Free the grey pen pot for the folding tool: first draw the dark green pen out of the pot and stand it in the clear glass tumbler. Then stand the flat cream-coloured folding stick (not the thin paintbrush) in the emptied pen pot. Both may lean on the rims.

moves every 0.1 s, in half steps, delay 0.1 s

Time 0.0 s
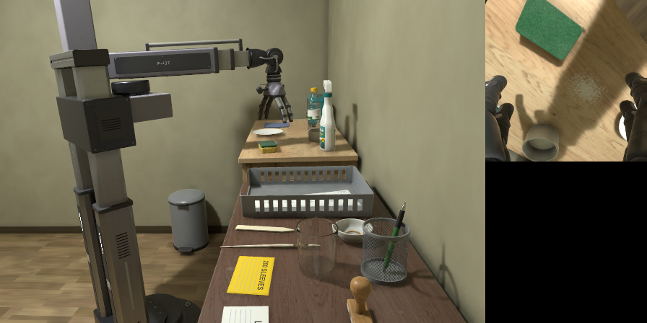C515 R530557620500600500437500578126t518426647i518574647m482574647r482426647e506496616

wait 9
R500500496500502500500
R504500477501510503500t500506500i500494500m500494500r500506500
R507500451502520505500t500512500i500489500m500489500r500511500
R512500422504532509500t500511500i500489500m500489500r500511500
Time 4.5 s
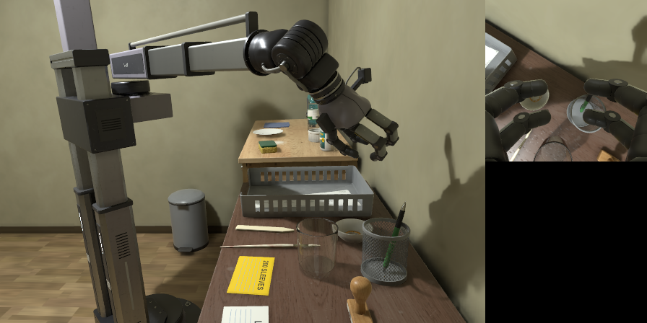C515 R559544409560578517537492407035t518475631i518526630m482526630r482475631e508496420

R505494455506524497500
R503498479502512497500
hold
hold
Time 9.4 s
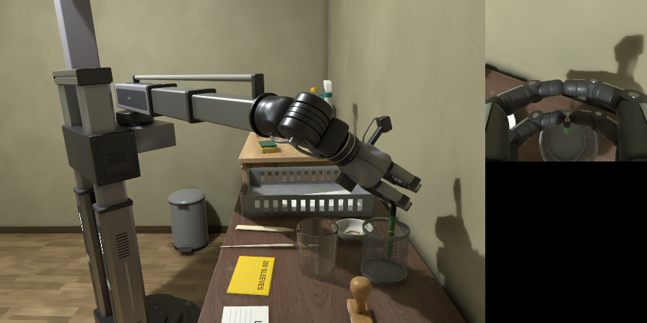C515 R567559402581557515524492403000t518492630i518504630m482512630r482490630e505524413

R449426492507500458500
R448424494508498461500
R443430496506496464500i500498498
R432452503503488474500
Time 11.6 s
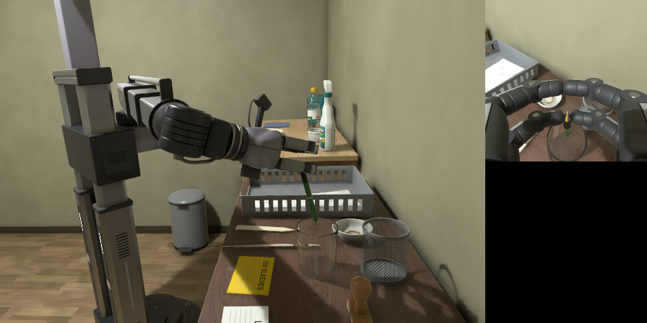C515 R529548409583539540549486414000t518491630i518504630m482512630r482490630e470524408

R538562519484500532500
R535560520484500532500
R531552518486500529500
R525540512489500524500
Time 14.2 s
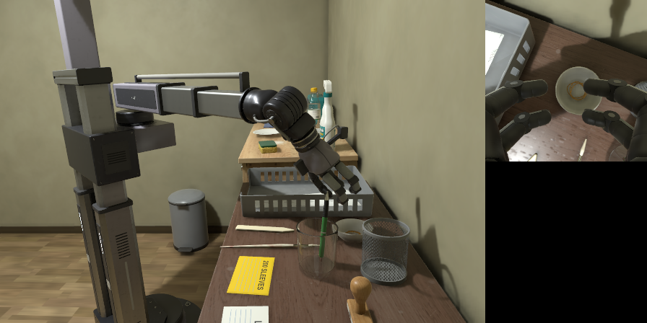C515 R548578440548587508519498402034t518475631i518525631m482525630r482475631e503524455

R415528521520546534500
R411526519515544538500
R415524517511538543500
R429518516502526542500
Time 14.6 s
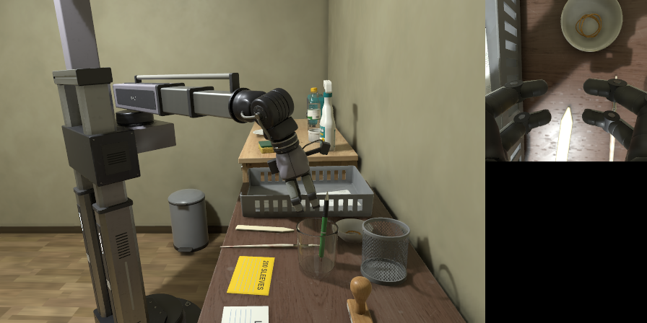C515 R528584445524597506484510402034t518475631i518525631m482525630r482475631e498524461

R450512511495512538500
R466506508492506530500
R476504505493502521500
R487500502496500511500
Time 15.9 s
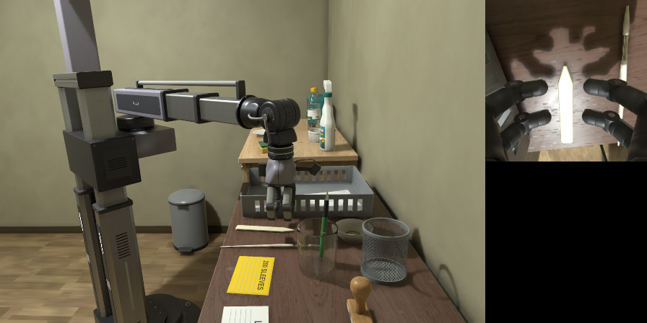C515 R518593446500600500477500403034t518475631i518525631m482525630r482475631e502532466

R500552500e501542498
R500544500e501542498
R500530500e501530498
hold
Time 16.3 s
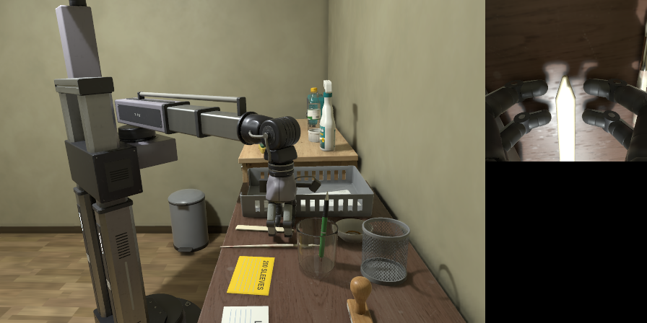C515 R518602447500600499477500403034t518475630i518525630m482525629r482476629e502540466

R501502498
Rm500500502r500499502
Rt500500502i500500502
hold
Rt500504501i500496501m500496501r500503501
R503502499r500504501
Rt500504501i500496501
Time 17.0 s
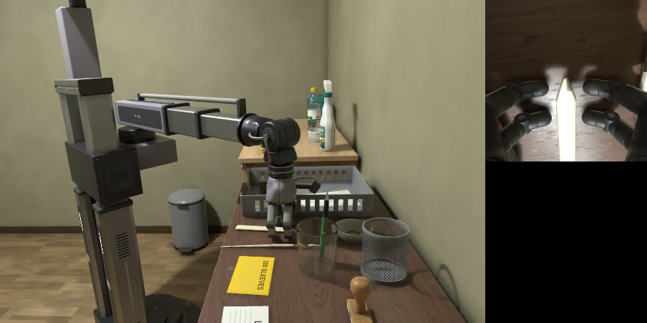C515 R518602447500600500477500403029t518478630i518523629m482522629r482477629e502540466

Ri500496501m500496501r500504501
R502502497t500502501i500496501r500504501
Rt500502501i500496501m500496501
Rt500503501i500496501m500496501r500503501
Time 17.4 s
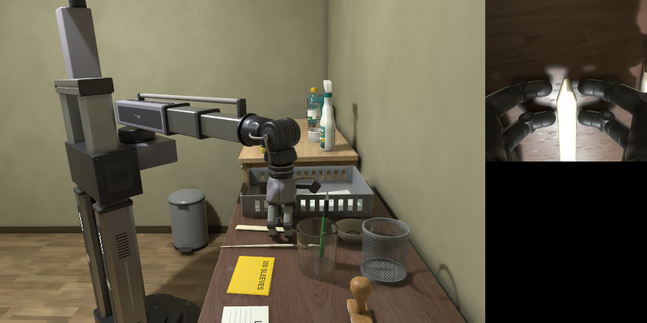C515 R518602447500600500477500403023t518480629i518518629m482519629r482482629e502540466

Ri500496501r500503501
Rt500503501i500496501m500501501r500499501
Rt500503501i500496501m500502501
Rt500503501i500496501
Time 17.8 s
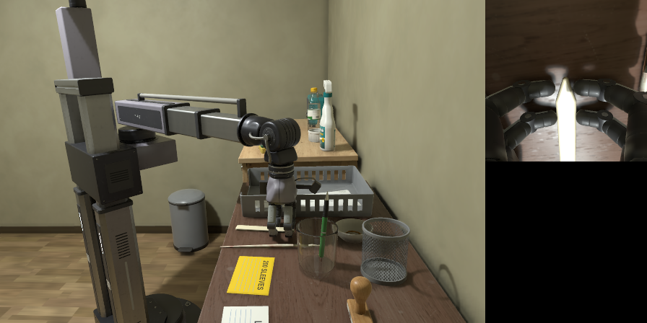C515 R518602447500600500477500403015t518483629i518514629m482518629r482482629e502540466

Rt500503501i500496501
Rt500503501
Ri500496501
Rt500498501i500500501m500501501
Rt500501499i500496498m500496499r500504499
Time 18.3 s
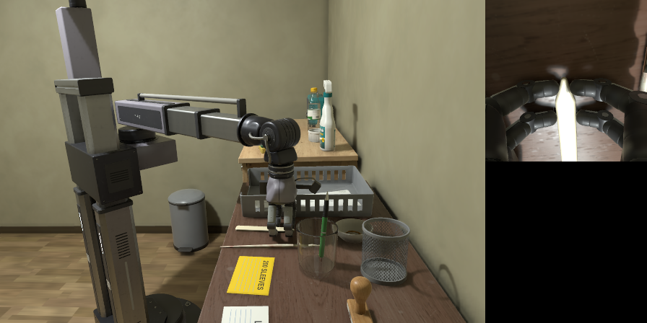C515 R518602446500600500477500403009t518486629i518511629m482518629r482482629e502540466

Rt500504498i500492496m500491497r500509497
Rt500506498i500490495m500489496r500512496
Rt500506498r500510496
Rm500491496
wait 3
R503496499
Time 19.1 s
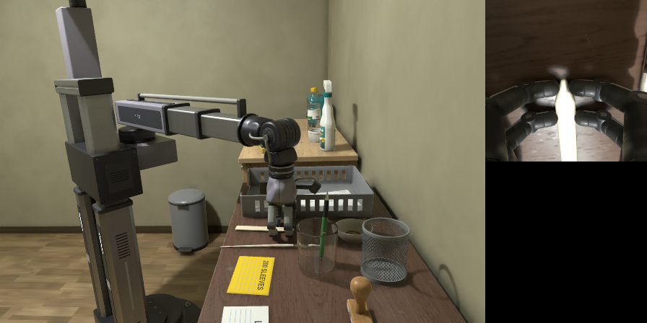C515 R518602446500600500477500403009t518486629i518511629m482516629r482483629e502540466

R503484499e503482499
R500466500t500504498i500491496m500493497r500508497e501468498
R497452501t500503498i500493496m500495498r500506498e501458498
R500446500e501456498
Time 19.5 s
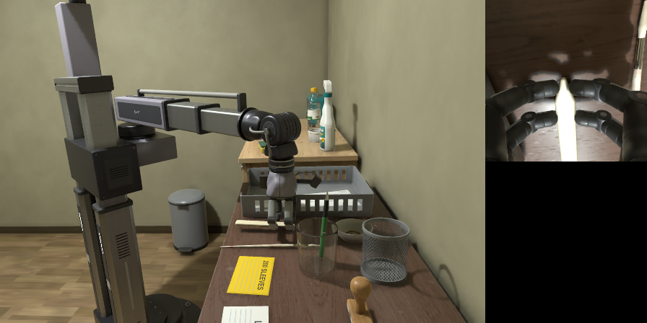C515 R518596446500600500477500403008t518486630i518511630m482516629r482483629e502534466

R501442498e501456498
R500446500r500507497e501458498
R500456500e500458500
R500472500e501472498
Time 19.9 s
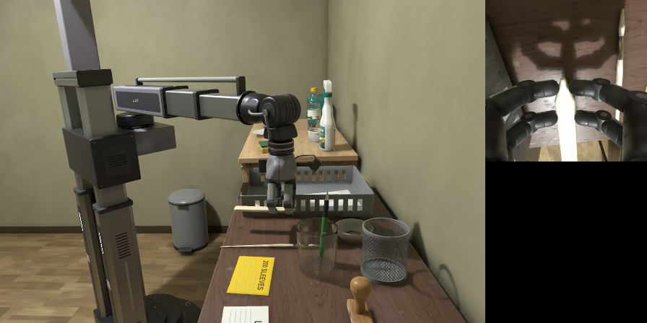C515 R519586446500600500477500403009t518486629i518511630m482516629r482483629e502524466

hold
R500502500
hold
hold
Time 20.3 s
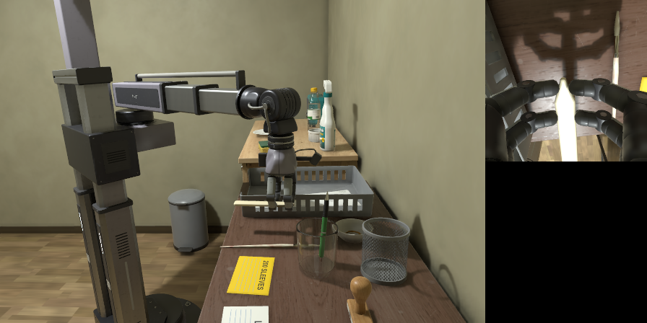C515 R519585446500600500477500403009t518486629i518511630m482516629r482483629e502523466

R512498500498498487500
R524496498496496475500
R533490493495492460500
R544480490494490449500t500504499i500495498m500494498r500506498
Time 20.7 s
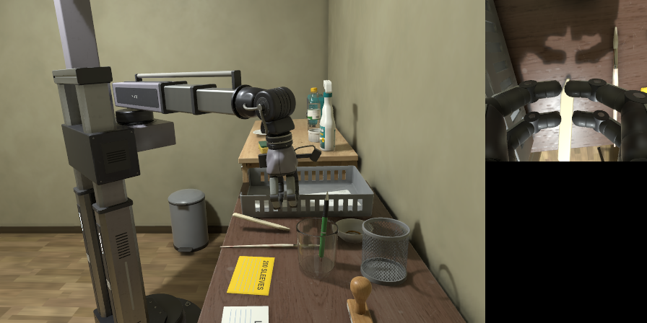C515 R524584446518598498480501402000t518489628i518505626m482512627r482489627e497523466

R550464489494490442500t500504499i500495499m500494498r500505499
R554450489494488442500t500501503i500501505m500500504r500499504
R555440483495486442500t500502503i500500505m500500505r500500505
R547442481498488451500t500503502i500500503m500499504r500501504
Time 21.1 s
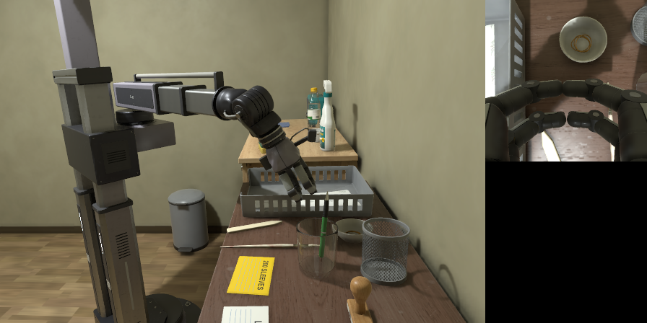C515 R537573443558581498491504401000t518491631i518505630m482510630r482490629e487523464

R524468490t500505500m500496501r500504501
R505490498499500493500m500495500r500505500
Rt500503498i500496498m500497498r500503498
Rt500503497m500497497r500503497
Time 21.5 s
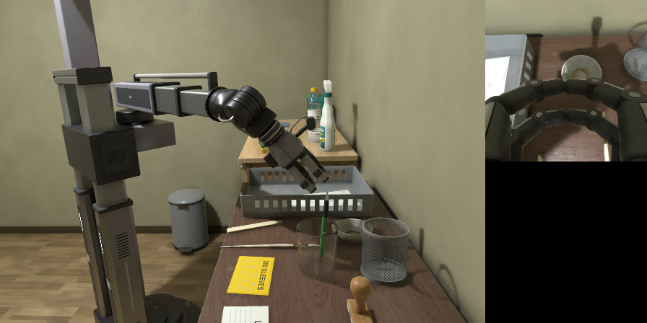C515 R540569442567574499493504400000t518493632i518506631m482507631r482493631e485523463

Rr500503498
R491506504503508504500t500501498i500498498m500499499r500500499
R476514510506518510500t500493501i500508500m500508501r500492501
R459522516514530517500t500485501i500518500m500516501r500484501
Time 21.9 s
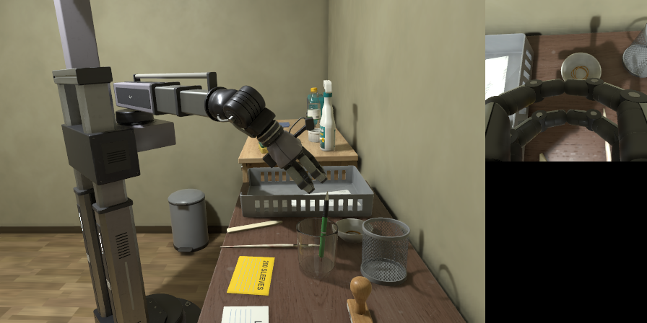C515 R538570442564577496486506401000t518491631i518506630m482508630r482492630e484523465

R444530519519542524500t500484500i500518500m500517500r500483500
R429536520521552528500i500513500
R419536521524554532500
R414534518525554532500t500499499m500502500r500498500
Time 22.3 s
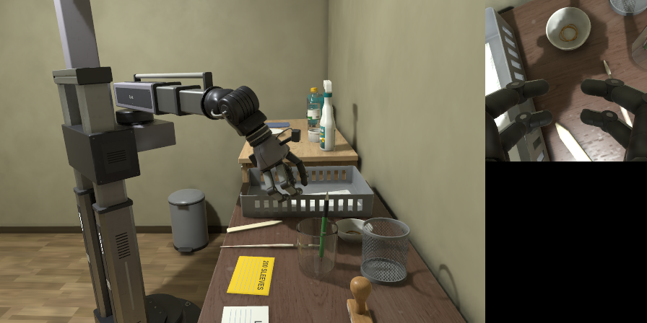C515 R522578447545589489451515414033t518475631i518524631m482524630r482476630e480523473

R414532514527554533500
R420526512527554533500
R430520511526554535500
R441514511523552533500
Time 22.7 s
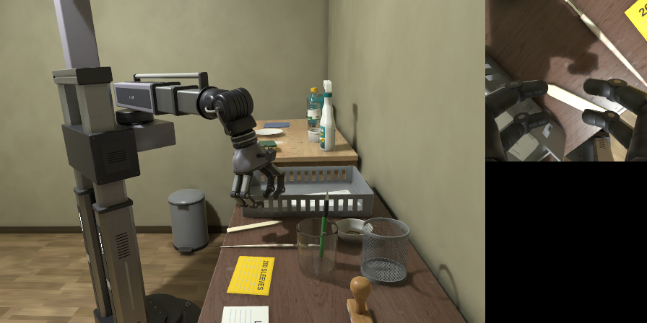C515 R504584450518598495418512445034t518475630i518525631m482525630r482475630e479523473

R453508510522548531500
R466502508517536523500
R477500503514526517500
R487500502508514511500
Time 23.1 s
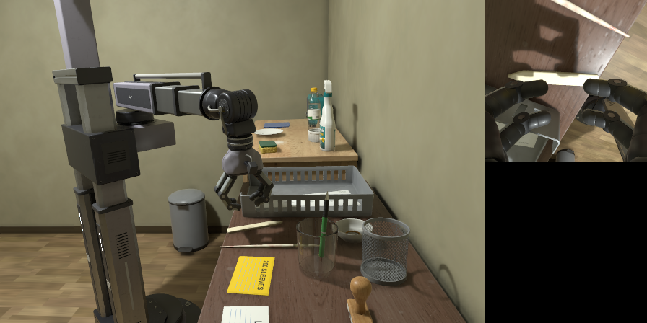C515 R495585452500600505404501472034t518475630i518525631m482525630r482475630e481523469

R496500500
hold
R500500500500500500500
hold
R500506500
R500520500e500520500
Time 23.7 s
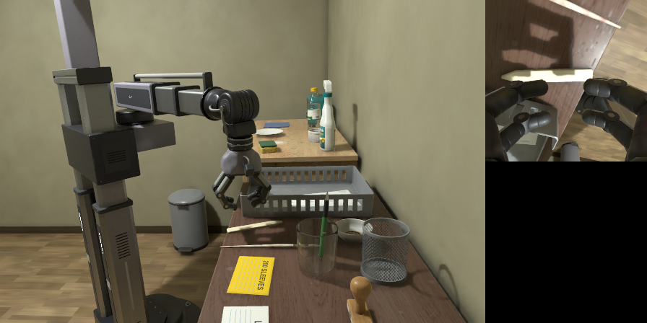C515 R494585452498600507403500474034t518475630i518525631m482525630r482475630e481524468

R501536498e500534500
R501548498e500542500
R500554500e499546502
R500554500e499544502
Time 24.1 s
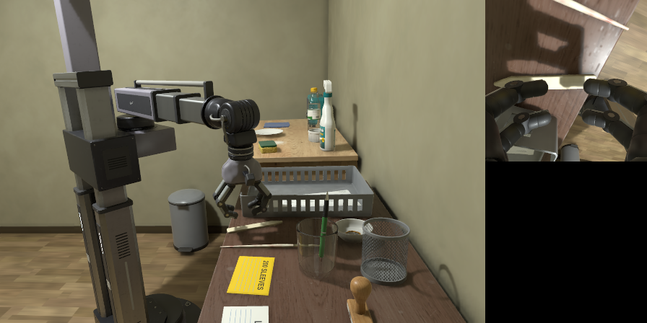C515 R494592452498600507403500474034t518475630i518525631m482525630r482475630e481532468

R502548501e500544500
R502536501e500536500
hold
hold
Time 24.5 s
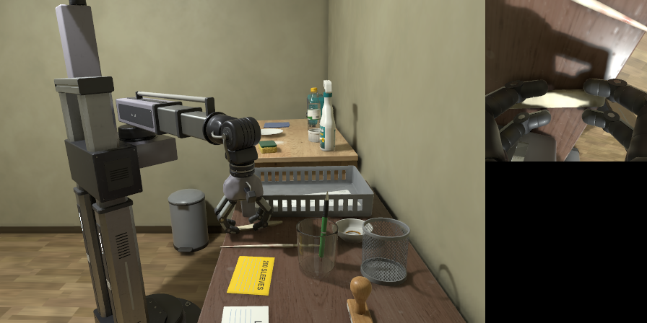C515 R495601452498600507403500474034t518475630i518525630m482525630r482475630e482540468

R500498500
hold
hold
R501500494500494500500
R502500488500488500500
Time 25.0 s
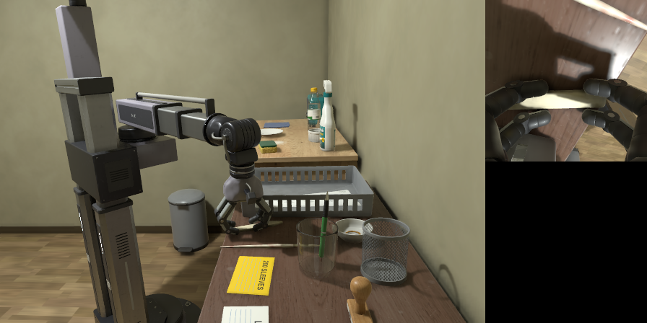C515 R495601452498600507404500473034t518475630i518525631m482525630r482475630e482539468

R504500484500486500500
R506500485500484500500
R505500487500486500500
R503500490500490500500
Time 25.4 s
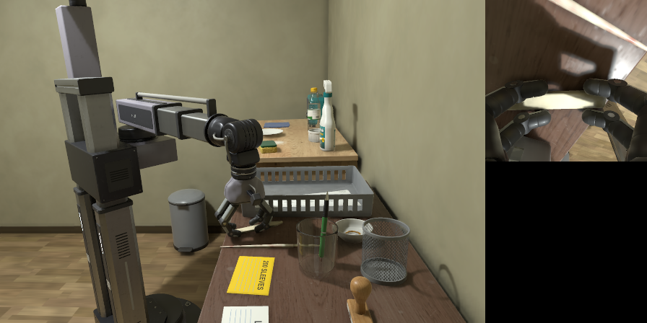C515 R496601448497600506407500463034t518475630i518525631m482525630r482475630e483539465

hold
hold
hold
R500496500
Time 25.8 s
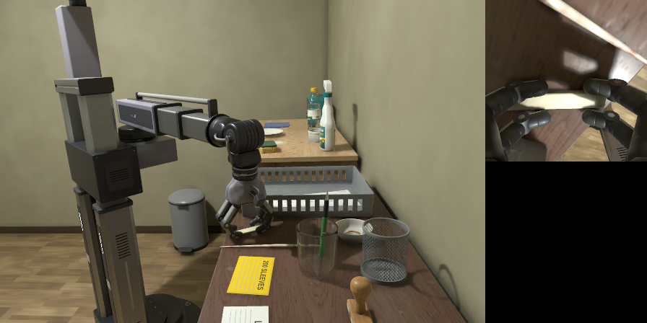C515 R496601447497600506408500460034t518475630i518525631m482525630r482475630e483539464

R500488500e498488499
R500480500e498480499
R500480500e500480500
hold
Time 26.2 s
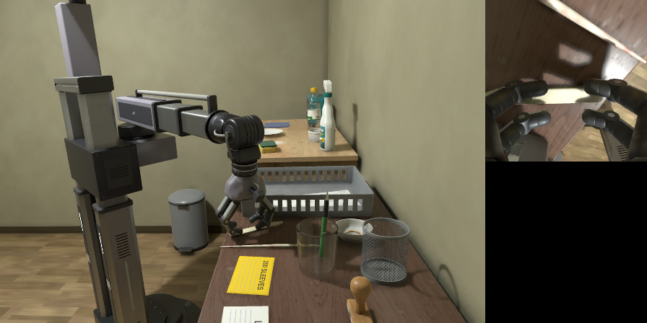C515 R496597447497600506408500460034t518475630i518525631m482525630r482475630e483536464

hold
hold
hold
R500500500500488500500
R498500499498474499500
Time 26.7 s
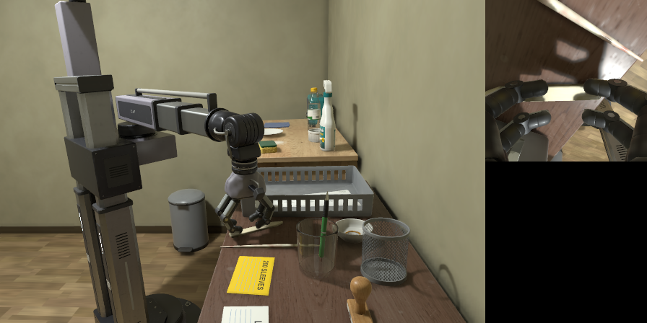C515 R496597447497600506409500459034t518475630i518525631m482525630r482475630e483536464

R498500499499458497500
R497500498499448497500
R497500498499442497500
R496500500499438497500
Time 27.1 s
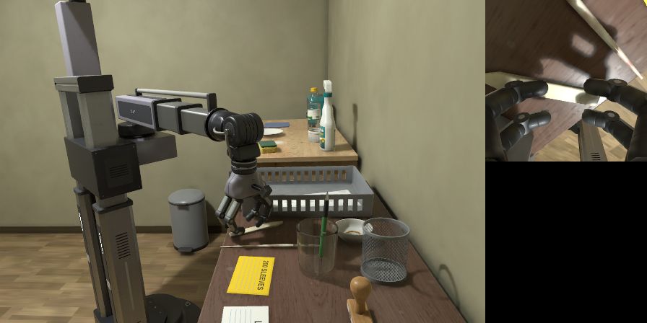C515 R495597447497600504428501431034t518475630i518525631m482525630r482475630e483536465

R494500499499436497500
R494500499499436497500
R495500497499436497500
R495500497499436497500
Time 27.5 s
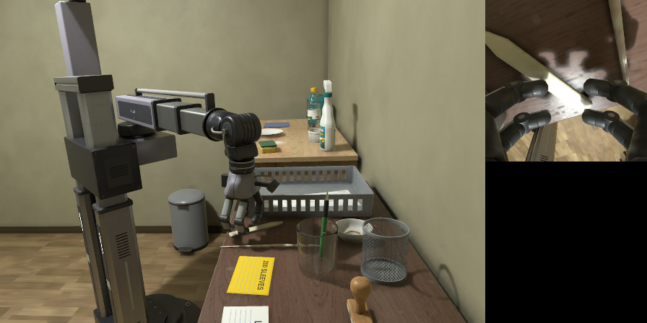C515 R494597447497600502468501405034t518475630i518525631m482525630r482475630e481536466

R493500496499436497500
R492500498499438497500
R492500498499444497500
R495500497499450497500
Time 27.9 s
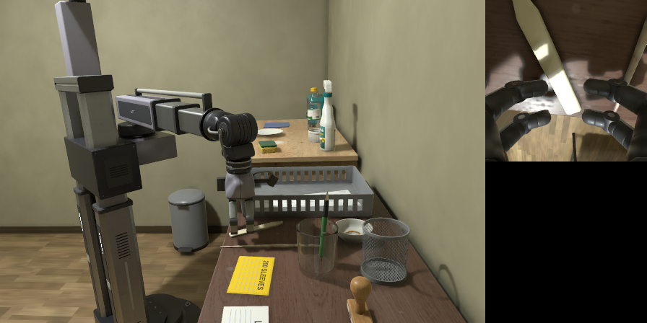C515 R493597446499600501516501401034t518475630i518525631m482525630r482475630e479536466

R497500498499462497500
R497500498498476499500
R498500499500488500500
hold
